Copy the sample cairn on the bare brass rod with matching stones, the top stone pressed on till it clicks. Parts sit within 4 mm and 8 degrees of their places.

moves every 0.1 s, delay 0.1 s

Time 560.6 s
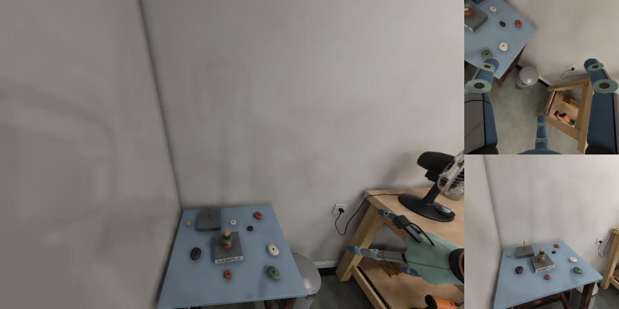C527 R602600314495567574599492514142t500418647i571541647m429541647e539517228

hold
B503502500
B512508500
B524517500
B534524500
B541529500
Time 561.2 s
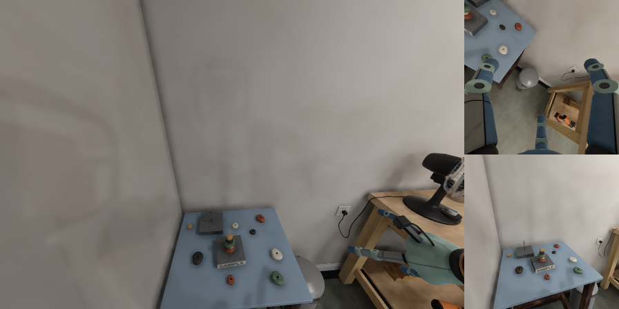C526 R602600314495567574599492514142t500418647i571541647m429541647e540517227

B544531500
B543530500
B538526500
B530521500
B519513500
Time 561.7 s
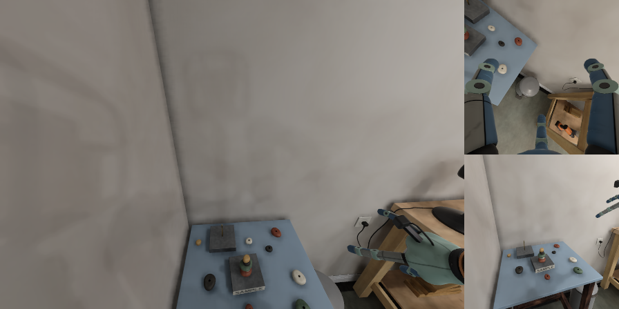C527 R602600314495567574599492514142t500418647i571541647m429541647e541517225

B507505500
hold
hold
hold
hold
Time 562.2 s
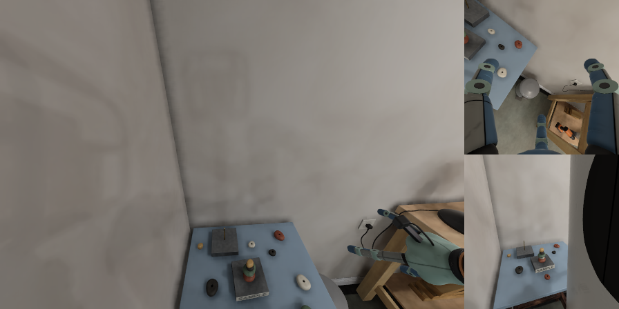C526 R602600314495567574599492514142t500418647i571541647m429541647e539517228

hold
hold
hold
hold
R499500502500498499500t500505500i495497500m505497500
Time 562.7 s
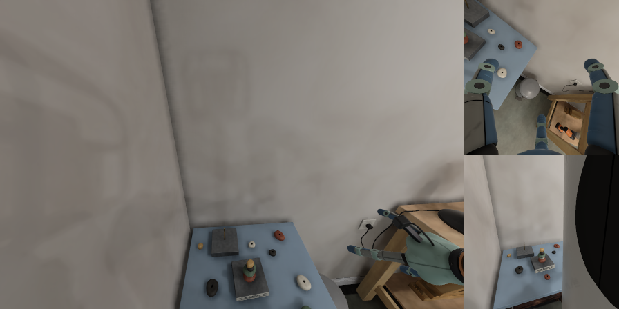C527 R602600314495567574599492514142t500418647i571541647m429541647e539517228

R499500503500496498500t500512500i490494500m510494500
R498500505499492496500i490494500m510494500
R497500508499488495500t500509499i491495499m509495499
R497500511499485494500t500506500i491495500m509495500
R497500511499484493500t500506500i490495500m510495500
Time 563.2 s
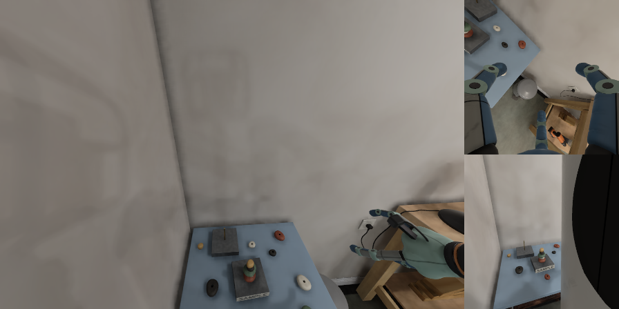C527 R601600317489569572595486528119t500432647i558533647m442533647e542517230

R496500511499483492500t500506500i490494500m510494500
R495500512498483492500t500507500i490494500m510494500
R496500512498483493500t500507500i490494500m510494500
R496500512499483493500t500508500i490494500m510494500
R496501511499484493500t500508500i496498500m504498500
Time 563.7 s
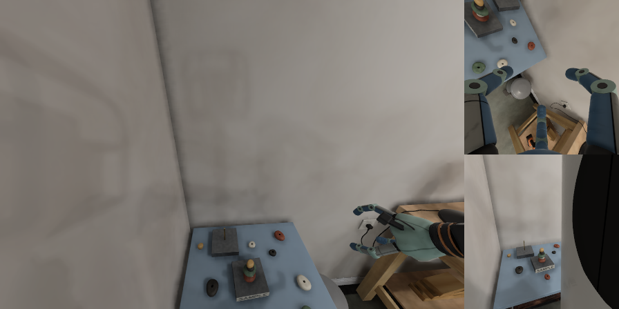C527 R598601323477573564578475557090t500442647i543525647m457525647e549517234

R496502511499483492500t500509500i496498500m504498500
R496503511499483492500t500509500i497498500m503498500
R496504512499484493500t500509500
R496504512499484493500t500507499i488493498m512493498
R495506512499483493500t500504500i499499500m501499500
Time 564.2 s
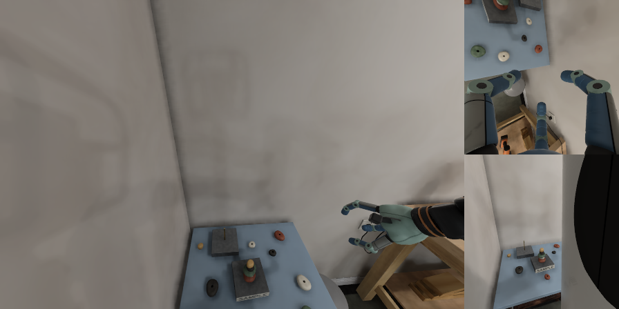C527 R596602329469578554552467578071t500455647i537522647m463522647e556517240

R495507512499483493500t500509498i489494497m511494497
R496508512499484492500t500500501i504503501m496503501
R496509511499484492500
R495510511498484493500t500496501
R495510512498484493500
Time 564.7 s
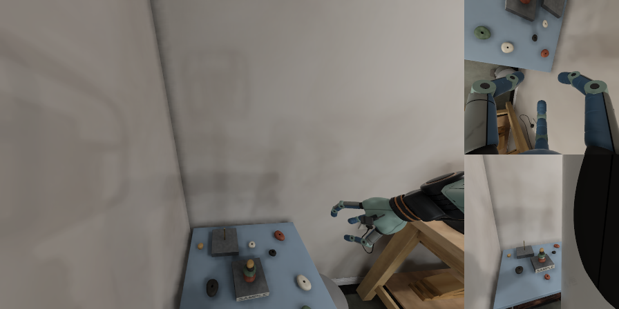C527 R593607335466584541520464591065t500459647i535520647m465520647e561519248

R496511512499484492500
R496513512499483492500
R495514512499483493500
R495515512499484493500
R495516512499484492500
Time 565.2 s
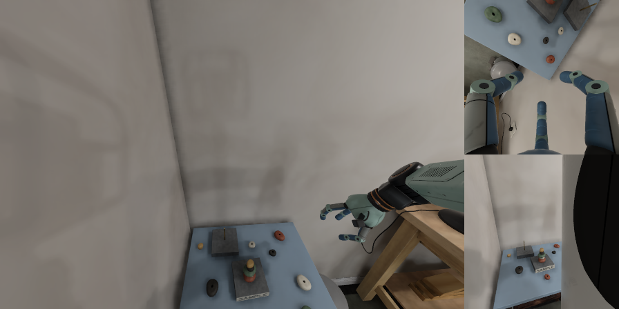C527 R590614341467590528486466593068t500458647i536521647m464521647e566523256

R495517512499484492500
R495518512499483493500
R495519511499483493500
R495519511499484492500
R495520512499484492500
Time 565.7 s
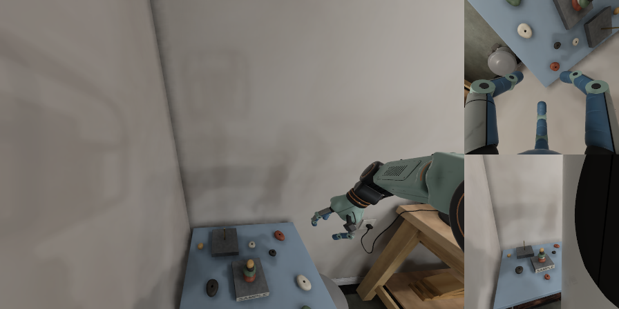C527 R588624347473595516453473584068t500458647i536521647m464521647e568527266

R494522512499484492500
R494523512499484492500
R495524511499484492500
R495524511498484493500
R495525511498483493500
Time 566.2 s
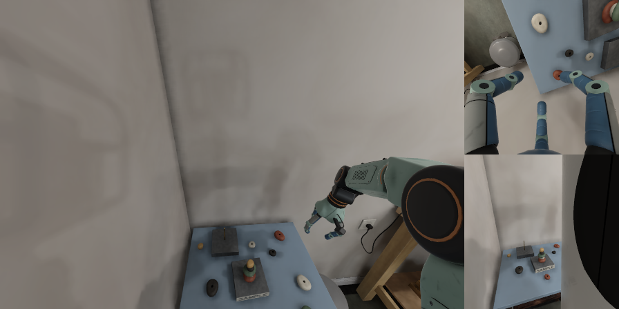C527 R585636353484598507426484565068t500458647i536521647m464521647e568533276

R495525512499484492500
R495524511500484492500
R494522511499485493500
R495520509499487494500
R497515506500490495500
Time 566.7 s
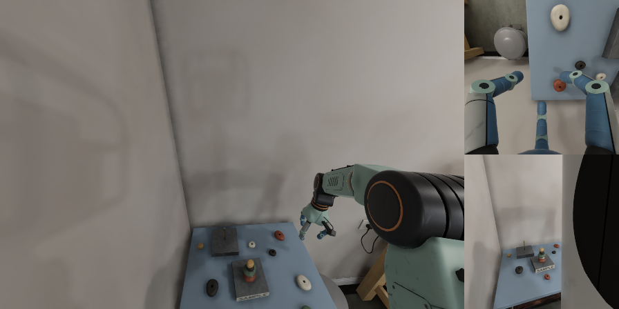C527 R583649359496600500409496540068t500458647i536521647m464521647e566541286

R498509504500494497500
hold
hold
hold
hold
R497503504
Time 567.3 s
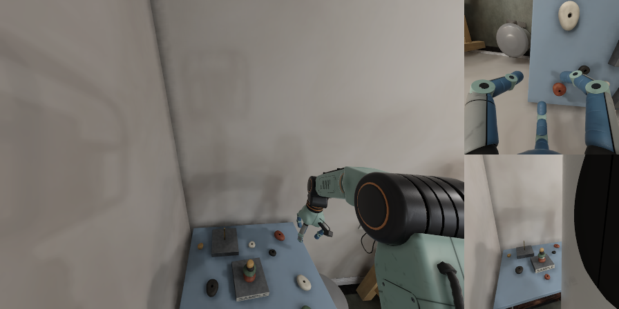C527 R582653361500600500406500533068t500458647i536521647m464521647e565543289

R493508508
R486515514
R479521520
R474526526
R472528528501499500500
